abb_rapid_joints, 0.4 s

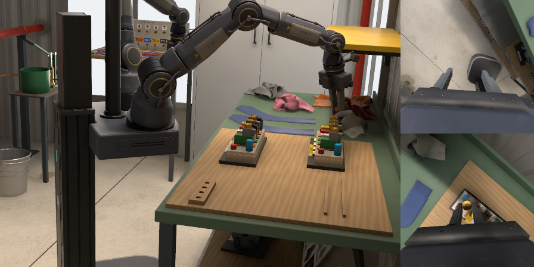R joints 6 45 -7 57 -10 60 -18, 657 -335 154, 26 4 -97, 15 -99 0, 22. L joints 26 2 7 115 -23 58 3, 336 360 168, 0 0 -100, 18 -98 0, 70. Torso joints 540. Base. Camera -491 -1883 562, 37 89 -27, 93 -38 4
T_ROB_R: MoveAbsJ [6.0,45.5,-7.3,57.0,-10.4,59.9,-17.8], vmax, fine, tool0;
T_ROB_R: g_MoveTo 22.4;
T_ROB_L: MoveAbsJ [26.3,2.2,7.3,114.8,-23.0,58.4,2.7], vmax, fine, tool0;
T_ROB_L: g_MoveTo 69.8;
Set_torso [539.7];
Set_base [0.0,0.0,0.0];

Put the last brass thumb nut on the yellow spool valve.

T_ROB_R: MoveAbsJ [16.8,30.5,7.7,79.0,-10.5,62.4,-67.1], vmax, fine, tool0;
T_ROB_R: g_MoveTo 16.2;
